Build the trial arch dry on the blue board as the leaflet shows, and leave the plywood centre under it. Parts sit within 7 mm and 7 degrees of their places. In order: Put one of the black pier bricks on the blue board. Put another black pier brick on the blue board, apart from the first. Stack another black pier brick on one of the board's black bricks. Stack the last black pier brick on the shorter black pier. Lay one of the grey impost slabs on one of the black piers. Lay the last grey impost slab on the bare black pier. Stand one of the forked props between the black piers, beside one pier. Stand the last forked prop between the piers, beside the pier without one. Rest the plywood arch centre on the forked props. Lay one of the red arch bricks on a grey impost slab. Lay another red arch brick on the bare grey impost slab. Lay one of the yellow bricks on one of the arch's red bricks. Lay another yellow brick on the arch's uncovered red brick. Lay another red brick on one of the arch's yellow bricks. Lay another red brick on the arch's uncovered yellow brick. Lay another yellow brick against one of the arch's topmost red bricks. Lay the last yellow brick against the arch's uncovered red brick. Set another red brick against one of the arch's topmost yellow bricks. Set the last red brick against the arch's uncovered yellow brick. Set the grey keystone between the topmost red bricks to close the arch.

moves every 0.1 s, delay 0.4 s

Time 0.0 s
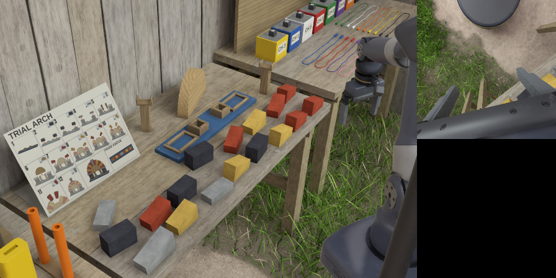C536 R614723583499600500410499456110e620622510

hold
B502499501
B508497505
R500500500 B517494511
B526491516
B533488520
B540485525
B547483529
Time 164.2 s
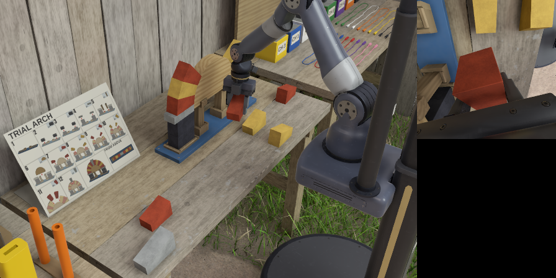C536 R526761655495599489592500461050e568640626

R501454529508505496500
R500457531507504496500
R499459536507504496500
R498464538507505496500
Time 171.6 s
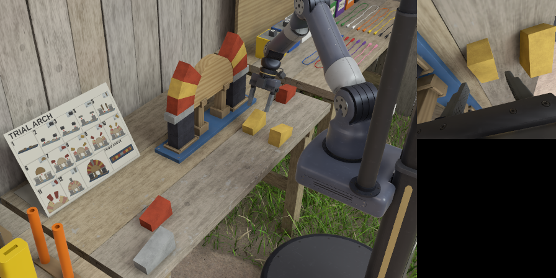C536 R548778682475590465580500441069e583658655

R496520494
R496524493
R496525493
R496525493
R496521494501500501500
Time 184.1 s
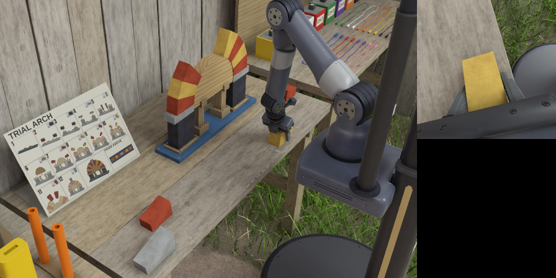C536 R572798662525591533580499440050e559660641

R500495499
R500489499
R498479500500500501500
R494469500499500501500
R489461500497500502500
R485455500495500504500
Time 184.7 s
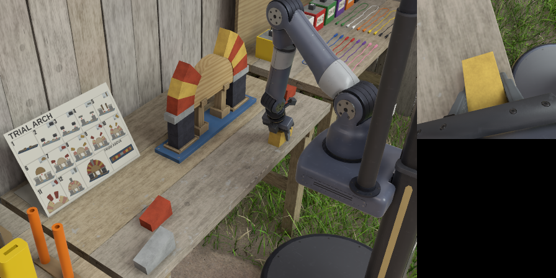C536 R572797662525591533580499440050e560660641

R482453501493501505500
R480452501492500506500
R477452500491500507500
R476452500490500507500
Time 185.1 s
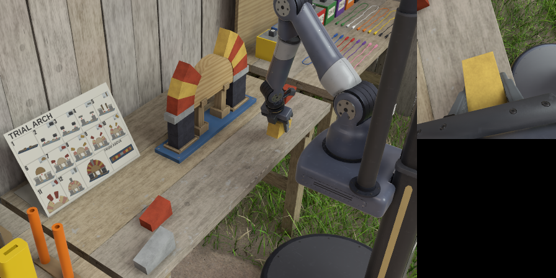C536 R569785662524592531580499441050e565648634

R473452500490500507500
R472453501491500507500
R472455501491500507500
R471455502491500507500
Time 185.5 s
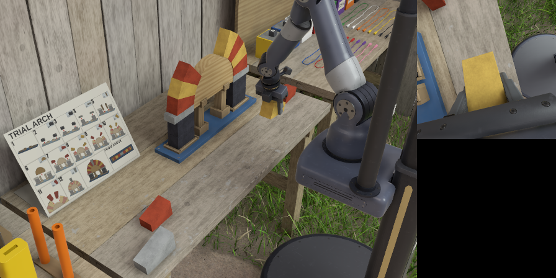C536 R560765663515597520580500440050e577634623

R470456502491500506500
R467455502491500507500
R465458502491501507500
R463460502491501507500
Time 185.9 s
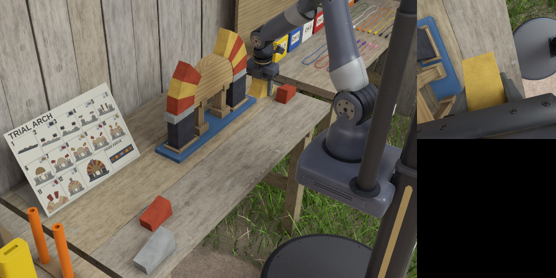C536 R548745663505600506580500441050e585627615

R460464502491500506500
R458466502491500507500
R456472502491500507500
R453476502491500507500
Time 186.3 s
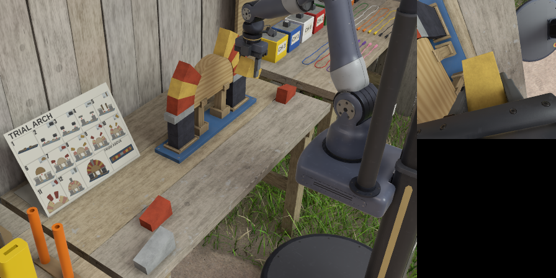C536 R533727663495600493580500441050e586626614

R451486502491500507500
R451495502492500507500
R457505501494500505500
R464512500496501503500
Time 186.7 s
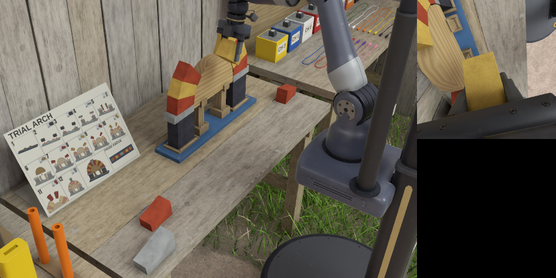C536 R515713664485597479581499441050e579631619

R477514499
R488511499500500502500
R496505500
R500501500
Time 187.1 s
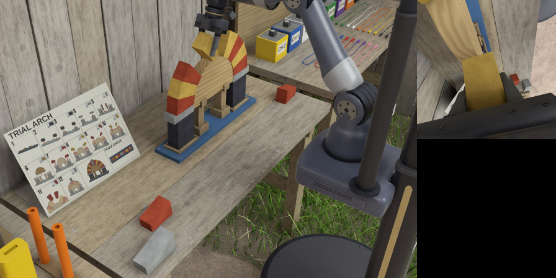C536 R493711665478592468581499441050e567642627

hold
hold
hold
hold
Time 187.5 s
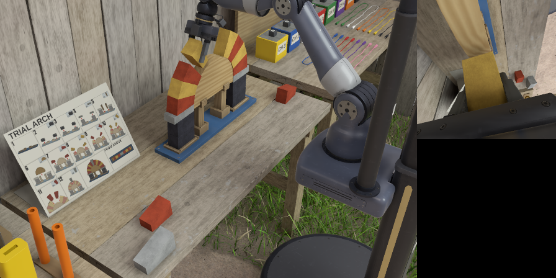C536 R486716665475591466581500441050e563647629

R502498499
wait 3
R500504498499500500500
R499510496
R498511495500501499500
